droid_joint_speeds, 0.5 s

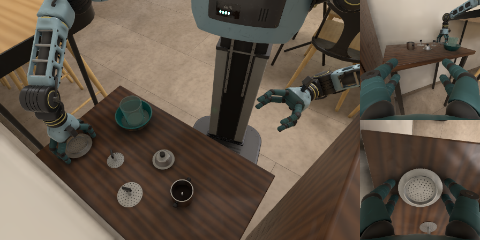R joints 91 56 -118 74 -81 64 26, 515 -404 16, 0 0 -100, -98 18 0, 95, tips 18 -56 131, 19 56 131, -19 55 131, -19 -55 131. L joints 19 80 -112 128 66 63 47, 229 153 65, 76 -64 -8, -64 -77 2, 85, tips 19 51 131, 19 -51 131, -19 -51 131, -19 51 131. Torso joints 742. Base. Camera 748 77 654, -54 -25 -80, -36 93 -5

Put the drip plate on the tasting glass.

[-0.01, -0.01, 0.00, -0.01, 0.00, 0.00, 0.00, 0.22, 0.001, 0.007, 0.000, 0.000, -0.001, 0.000, 0.000, -0.002, 0.000, 0.000, 0.003, 0.000, 0.00, 0.00, 0.00, 0.00, 0.00, 0.00, 0.00, 0.23, 0.000, 0.000, 0.000, 0.000, 0.000, 0.000, 0.000, 0.000, 0.000, 0.000, 0.000, 0.000, 0.000, 0.000, 0.000, 0.000]
